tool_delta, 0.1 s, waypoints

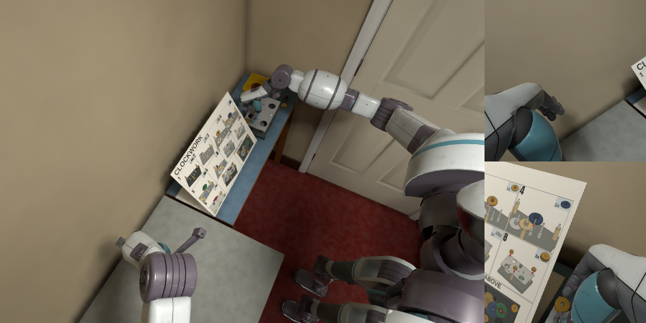R 41 1006 781, -9 94 -32, -96 0 28, 15, tips 21 34 154, 23 84 155, 8 54 93. L -215 749 125, 0 100 0, 88 0 -47, 119, tips 21 14 152, 30 -130 154, 6 -130 154. Base. Camera 1897, 2 88 48, 100 -2 0

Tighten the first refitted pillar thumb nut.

R501501500499500500501t500499500i500498500m501500499 L499501499500500500500t500500500i500500500m500500500 B500500500
